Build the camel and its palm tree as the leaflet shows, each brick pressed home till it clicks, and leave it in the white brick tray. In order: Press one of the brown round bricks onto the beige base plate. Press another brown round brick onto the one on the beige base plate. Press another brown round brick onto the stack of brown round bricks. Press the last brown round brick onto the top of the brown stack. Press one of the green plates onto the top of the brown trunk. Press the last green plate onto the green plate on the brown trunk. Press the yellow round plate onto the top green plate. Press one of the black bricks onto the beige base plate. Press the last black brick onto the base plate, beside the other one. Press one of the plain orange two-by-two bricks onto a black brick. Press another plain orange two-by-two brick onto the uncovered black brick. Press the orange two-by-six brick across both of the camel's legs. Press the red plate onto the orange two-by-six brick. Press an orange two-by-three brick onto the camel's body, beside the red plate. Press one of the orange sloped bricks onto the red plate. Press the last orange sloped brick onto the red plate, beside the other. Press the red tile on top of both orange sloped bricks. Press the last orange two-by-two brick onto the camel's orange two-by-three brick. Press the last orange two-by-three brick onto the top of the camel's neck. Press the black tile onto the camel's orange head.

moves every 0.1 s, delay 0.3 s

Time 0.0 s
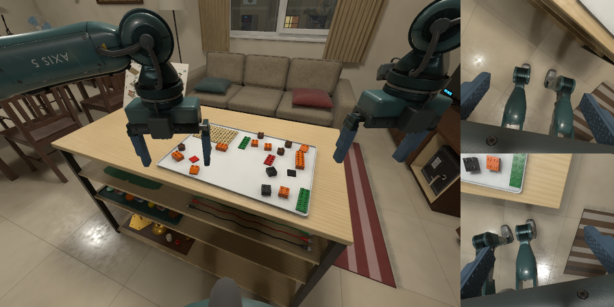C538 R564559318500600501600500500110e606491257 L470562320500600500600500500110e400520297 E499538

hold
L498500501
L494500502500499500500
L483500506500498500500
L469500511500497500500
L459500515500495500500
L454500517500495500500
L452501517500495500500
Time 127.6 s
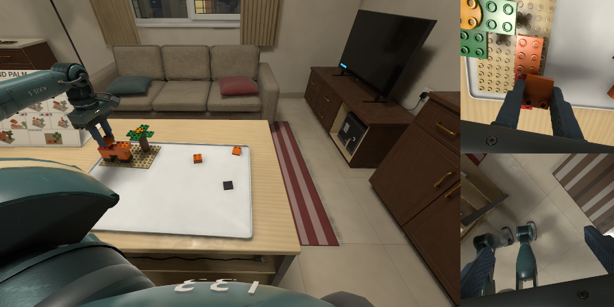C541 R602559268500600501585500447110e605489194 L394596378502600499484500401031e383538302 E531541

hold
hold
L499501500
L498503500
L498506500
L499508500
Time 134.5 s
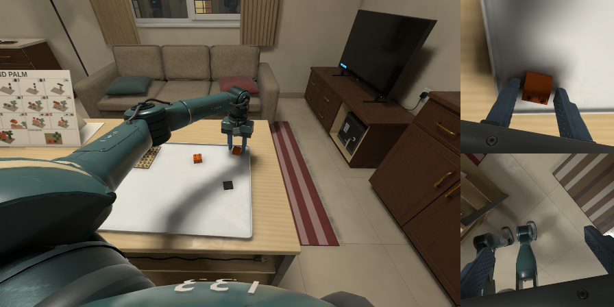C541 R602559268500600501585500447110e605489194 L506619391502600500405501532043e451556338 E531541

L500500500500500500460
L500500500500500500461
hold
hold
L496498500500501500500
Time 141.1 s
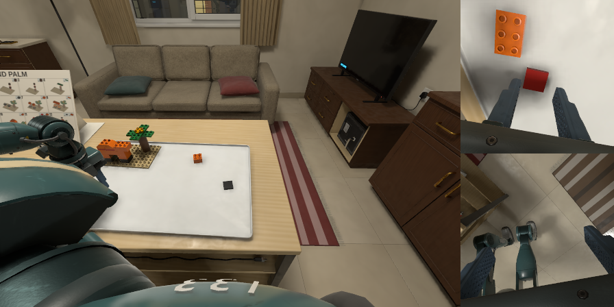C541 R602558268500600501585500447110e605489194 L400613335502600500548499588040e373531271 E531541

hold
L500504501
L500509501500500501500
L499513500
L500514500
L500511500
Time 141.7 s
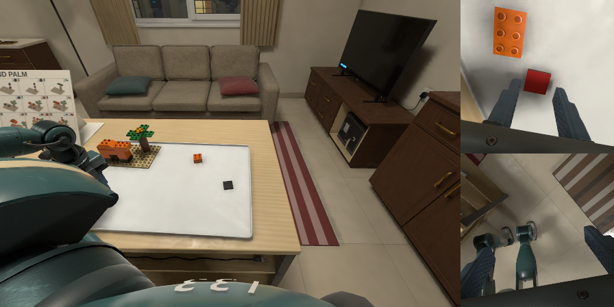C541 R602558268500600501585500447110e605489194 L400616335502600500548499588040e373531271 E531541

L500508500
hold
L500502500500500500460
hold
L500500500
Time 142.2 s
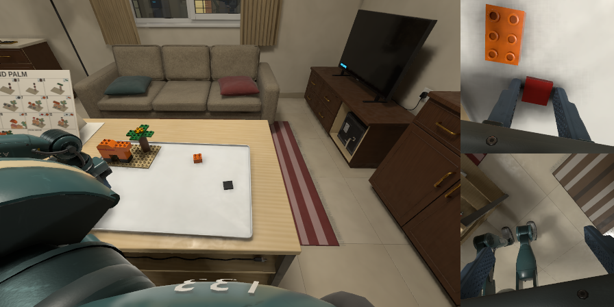C541 R602558268500600501585500447110e605489194 L400621335501600500548499588040e373531274 E531541

hold
L500498500
L499492503500499500500
L498483510500498500500
L494468524500494500500e500504504
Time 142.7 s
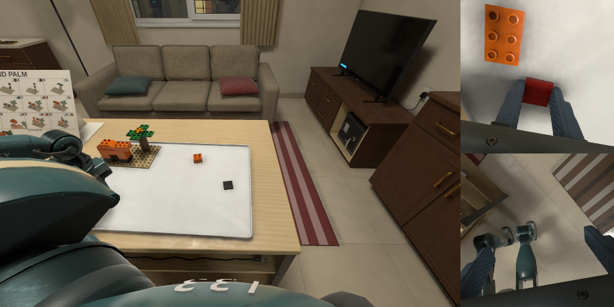C541 R602558268500600501585500447110e605489194 L400621335501600500548499588031e373531274 E531541

L491456537500491500500e501509513
L488452547499488500500
L487456552499487500500
L487471554500487500500
L487486553501487500500
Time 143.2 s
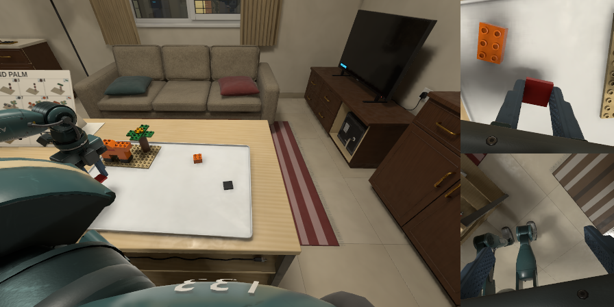C541 R602559268500600501585500447110e605489194 L397606348501600500539499592031e373533277 E531541

L487497549501488501500
L488502543500489501500
L492505529500493501500
L496506516501496501500
L497504506
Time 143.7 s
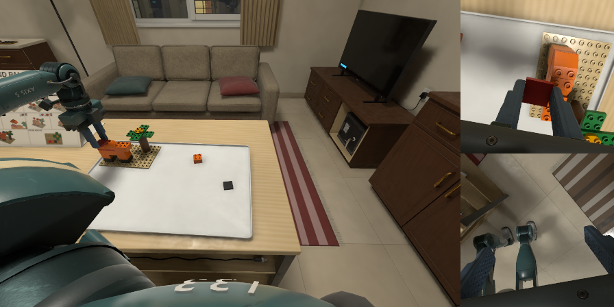C541 R602559268500600501585500447110e605489194 L390595377502600499514500599031e383539303 E531541

hold
hold
hold
L500502500
L500505500500501500500
L500506500
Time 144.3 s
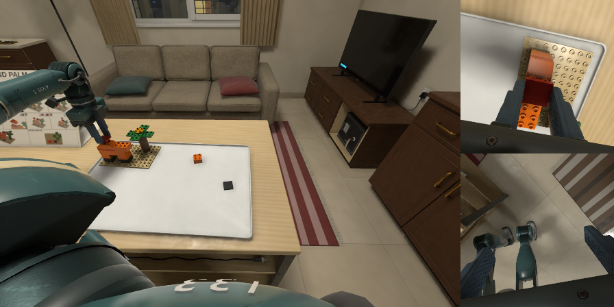C541 R602559268500600501585500447110e605489194 L389597382502600500511500599031e385540306 E531541

L500504500
L500502500
hold
hold
L500506500
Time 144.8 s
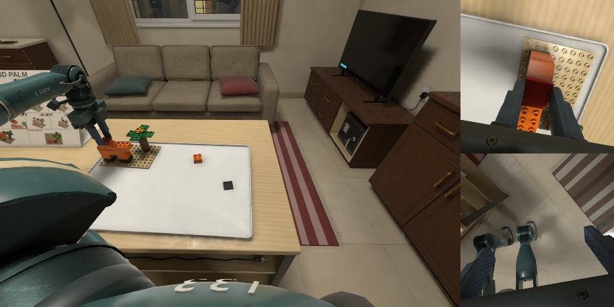C541 R602559268500600501585500447110e605489194 L389599381502600500511500599031e385540306 E531541

L500512500
L500515500
L500515500
L500516500
hold
hold
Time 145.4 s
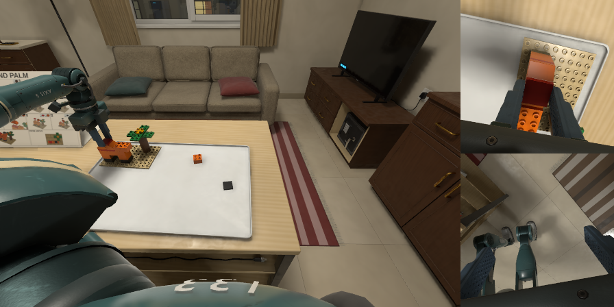C540 R602559268500600501585501447110e604489195 L389600382502600501511499599031e385540307 E531541

L500509500
L500503500499500500510
L500502500499500500509
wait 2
L501498500
L504491500
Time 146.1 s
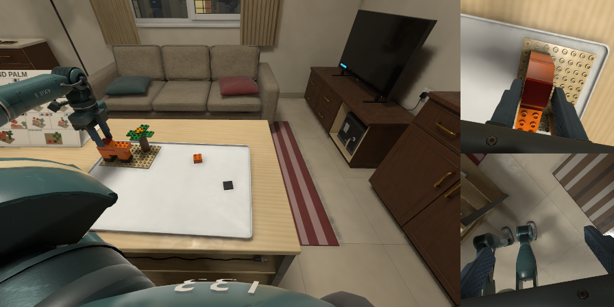C541 R602559268500600501585500447110e605489194 L389600381502600500511499599040e385540306 E531541

L511484500500499500500
L526484500500497500503
L541488501500496500500
L554493501500495500500
L560498500500494500500
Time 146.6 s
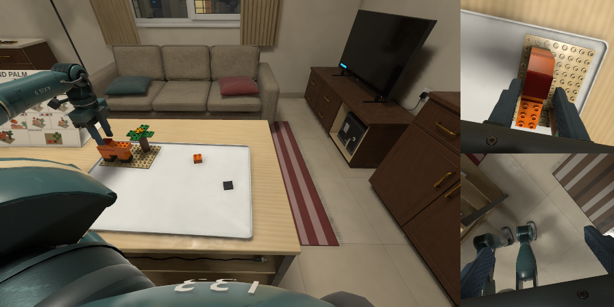C541 R602559268500600501585500447110e605489194 L393596381501600500510499600040e385540306 E531541

L562500500500493500500
L561501500500493499500
L562504501500493499500
L562509501500494500500
L563521500500494500500e526506526
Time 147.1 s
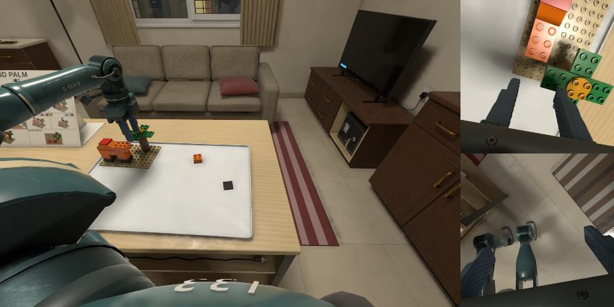C541 R602559268500600501585500447110e605489194 L419593381501600501500499600043e389541311 E531541

L561532500500493499500e528509524
L555537500500494499500
L547538499500495500500
L532528500
L516516500500498499500
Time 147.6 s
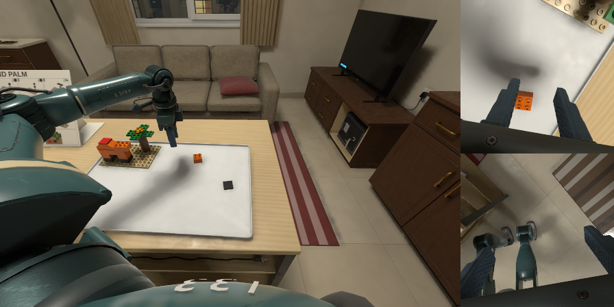C541 R602558268500600501585500447110e605489194 L453601380501600500488500599043e402545324 E531541

L505508500
hold
hold
L500499500
hold
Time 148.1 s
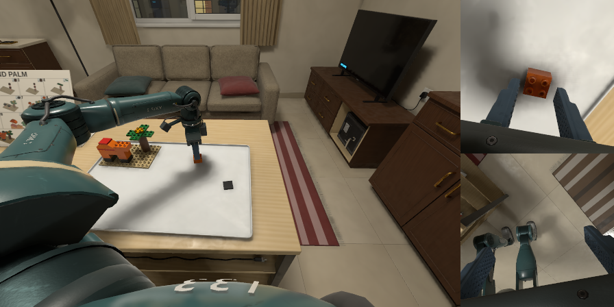C541 R602558268500600501585500447110e605489194 L468614380502600500482501598043e412550330 E531541

hold
L500504500501501501500
L499508500
L500511499
L500513500
L500511500
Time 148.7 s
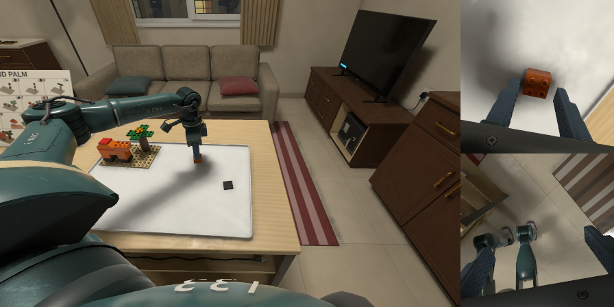C541 R602558268500600501585500447110e605489194 L468615380501600501483499599043e412550330 E531541

L500507500
hold
L500501500500500500460
L500500500500500500460
L500500500500500500463
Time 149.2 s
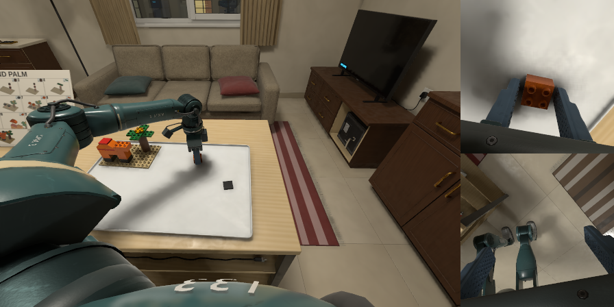C541 R602558268500600501585500447110e605489194 L468620380501600501483500599043e412552330 E531541

hold
L499499500
L496492500
L490482500500501500500
L475468500500503500500
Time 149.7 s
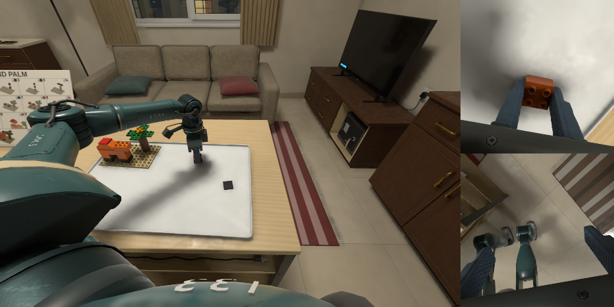C541 R602558268500600501585500447110e605489194 L468620380501600501483500599030e412552330 E531541

L460456500500505500500
L449451499499507500500
L444454498499507500500
L441467498499507500500
L440482499500508500500
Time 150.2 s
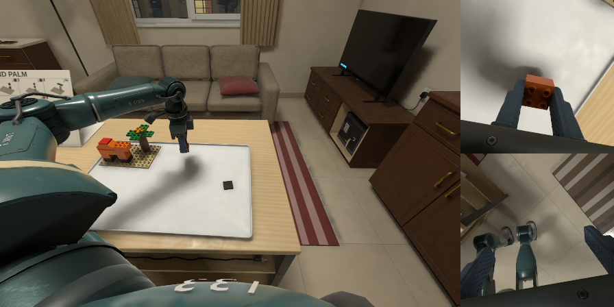C541 R602558268500600501585500447110e605489194 L455604380501600501489499599030e404547325 E531541

L440493499500508500500
L442499499499507500500
L447502499499507501500
L454504499500506501500
L468507499500504500500
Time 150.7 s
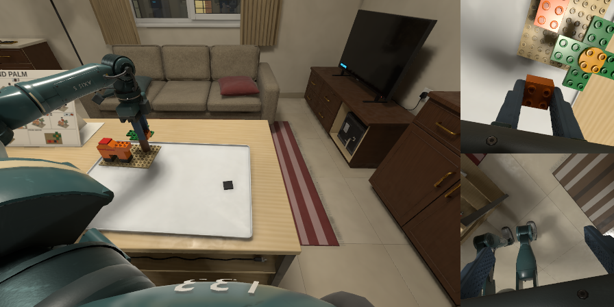C541 R602558268500600501585500447110e605489194 L423592380502600500503499600030e390541313 E531541

L483510499500502500500
L495507500
hold
L500500500
hold
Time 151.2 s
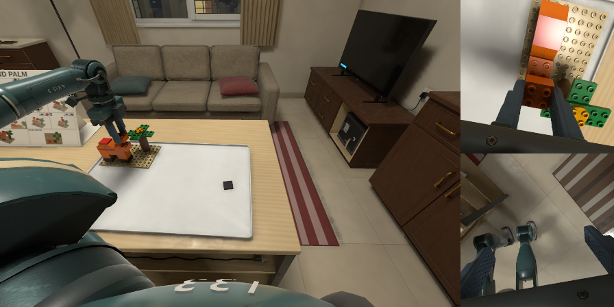C541 R602558268500600501585500447110e605489194 L405595380502600500511500599030e386540307 E531541

L500501500
L500504499
L499507498
L499508499
L500507501
L500508501
L500511500
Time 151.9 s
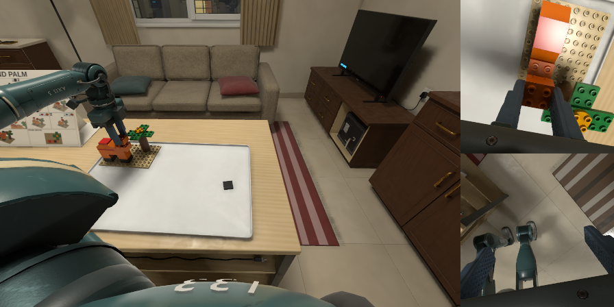C541 R602558268500600501585500447110e605489194 L405597379502600500511500599030e385540306 E531541

L499515500
L499518500
hold
hold
L500510500
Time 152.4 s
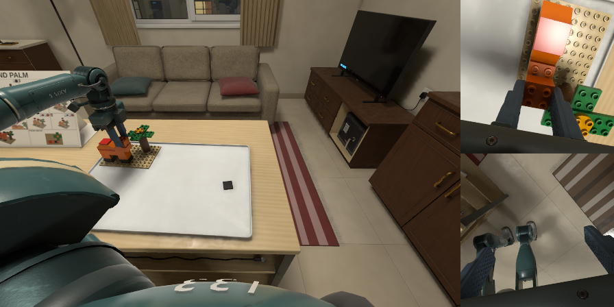C540 R602559268500600501585501447110e604489195 L405599380502600501511499599030e385540307 E531541

L500504500
L501502500
hold
L502502500
hold
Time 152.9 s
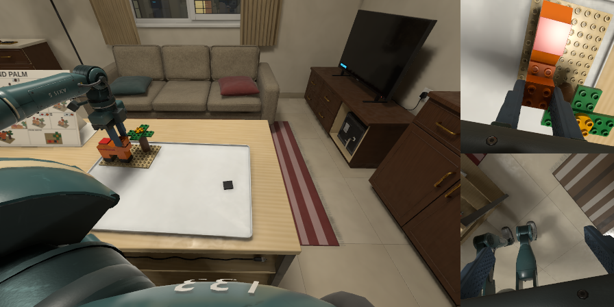C541 R602558268500600501585500447110e605489194 L405598380502600500511500599030e385540307 E531541

L500502501
L499502502
L498502501
L497502500
L498502499
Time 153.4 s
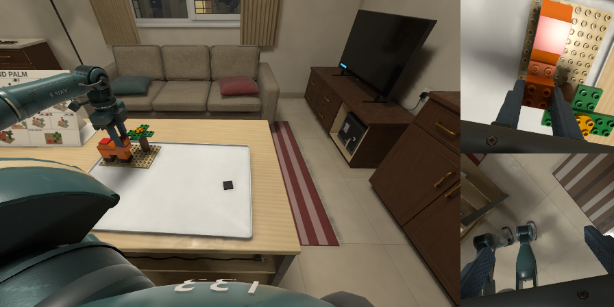C541 R602558268500600501585500447110e605489194 L405599380502600500511500599030e386540307 E531541

L499502498
L500502499
L501503500
L500506500
L499510500
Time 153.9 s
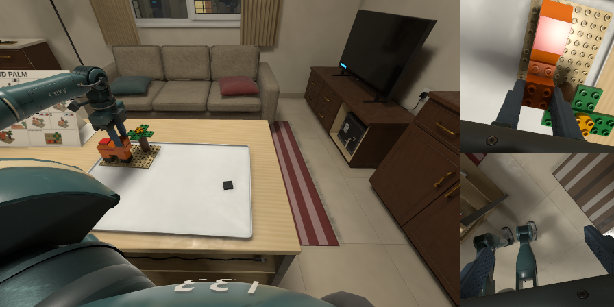C541 R602558268500600501585500447110e605489194 L405599379502600501511499599030e385540306 E531541

L499513500
L499513500
L499514500
hold
hold
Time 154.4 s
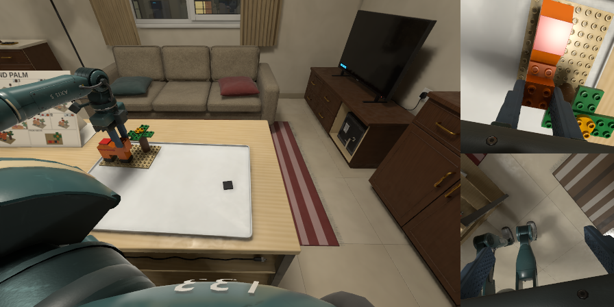C541 R602559268500600501585501447110e604489195 L405600380502600501511499599030e385540307 E531541

L499508500
L499503500499500500510
L499502500
L500500500
hold
L501498500
L500492500
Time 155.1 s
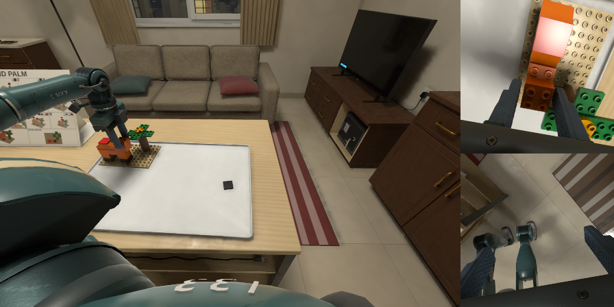C541 R602558268500600501585500447110e605489194 L405600379501600500511500599040e386540306 E531541

L500484500
L498480496501501500500
L495483490500502500500
L488490477500505500500
L481497463500508500500e480493464
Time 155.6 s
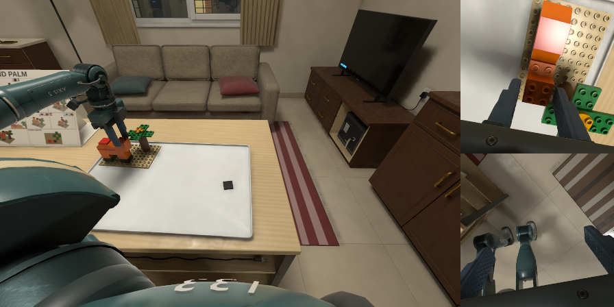C541 R602558268500600501585500447110e605489194 L405595379502600500511500599040e385539306 E531541

L475505451500510500500e478492450
L473513446500511499500e481492447
L472525445499511499500
L472535445499511500500
L475539449499510500500
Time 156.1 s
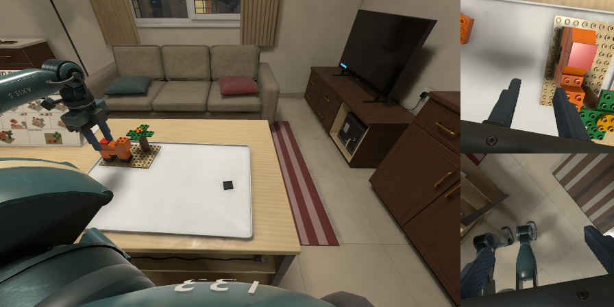C541 R602558268500600501585500447110e605489194 L397592364501600501522499598040e377536291 E531541

L478537455500509500500e498496465
L485527470500506500500e499502477
L492516485500503500500
L497507495
hold
